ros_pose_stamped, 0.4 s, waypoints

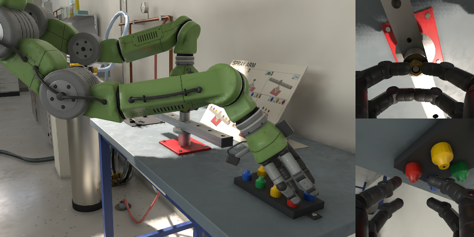R 577 -547 54, 45 -45 -77, 71 71 0, 35, tips 18 -25 146, 18 25 146, -18 26 147, -18 -26 147. L 587 -62 114, 0 0 -100, -95 32 0, 11, tips 19 14 129, 18 -12 129, -18 -6 125, -18 6 125. Base. Camera 87 -923 328, 47 85 -23, 88 -48 1
right_pose: {position: {x: 0.5769, y: -0.5471, z: 0.0541}, orientation: {x: 0.359, y: 0.869, z: -0.130, w: 0.315}}
right_gripper: {position: 0.0346}
right_thumb: {thumb_x: 0.0185, thumb_y: -0.0253, thumb_z: 0.1464}
right_index: {index_x: 0.0184, index_y: 0.0253, index_z: 0.1465}
right_middle: {middle_x: -0.0184, middle_y: 0.0256, middle_z: 0.1467}
right_ring: {ring_x: -0.0184, ring_y: -0.0255, ring_z: 0.1468}
left_pose: {position: {x: 0.5870, y: -0.0619, z: 0.1140}, orientation: {x: 0.582, y: -0.813, z: -0.002, w: 0.002}}
left_gripper: {position: 0.0106}
left_thumb: {thumb_x: 0.0188, thumb_y: 0.0141, thumb_z: 0.1292}
left_index: {index_x: 0.0184, index_y: -0.0125, index_z: 0.1285}
left_middle: {middle_x: -0.0184, middle_y: -0.0060, middle_z: 0.1254}
left_ring: {ring_x: -0.0184, ring_y: 0.0056, ring_z: 0.1251}
base: {forward: 0.0000, left: 0.0000, turn_left: 0.000}

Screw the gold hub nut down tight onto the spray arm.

right_pose: {position: {x: 0.5775, y: -0.5474, z: 0.0539}, orientation: {x: 0.356, y: 0.870, z: -0.132, w: 0.313}}
right_thumb: {thumb_x: 0.0184, thumb_y: -0.0255, thumb_z: 0.1465}
right_index: {index_x: 0.0184, index_y: 0.0251, index_z: 0.1467}
right_middle: {middle_x: -0.0184, middle_y: 0.0258, middle_z: 0.1467}
right_ring: {ring_x: -0.0184, ring_y: -0.0258, ring_z: 0.1469}
left_pose: {position: {x: 0.5989, y: -0.0731, z: 0.1158}, orientation: {x: 0.161, y: -0.987, z: -0.001, w: 0.001}}
left_gripper: {position: 0.0000}
left_thumb: {thumb_x: 0.0181, thumb_y: 0.0072, thumb_z: 0.1270}
left_index: {index_x: 0.0184, index_y: -0.0027, index_z: 0.1252}
left_middle: {middle_x: -0.0184, middle_y: -0.0027, middle_z: 0.1255}
left_ring: {ring_x: -0.0184, ring_y: 0.0026, ring_z: 0.1251}
base: {forward: -0.0002, left: 0.0000, turn_left: 0.000}
